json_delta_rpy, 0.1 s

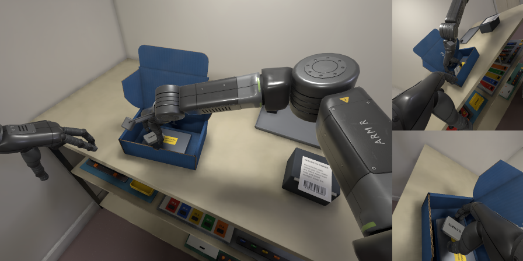R 569 15 42, 0 0 -100, 92 40 0, 60, tips 15 9 125, 24 84 126, 7 85 125, -10 41 64, -22 39 57. L 441 215 133, 6 -13 -99, -48 87 -14, 96, tips 15 12 123, 24 -106 124, 7 -107 125, -10 -40 66, -22 -39 60. Base. Head -13 42. Camera 121 -16 525, 66 -16 -73, -22 -98 2

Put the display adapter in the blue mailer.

{"right": {"position": {"x": -3.0, "y": 0.7, "z": 17.6}, "ring": {"ring_x": 0.0, "ring_y": 0.1, "ring_z": 1.0}}}
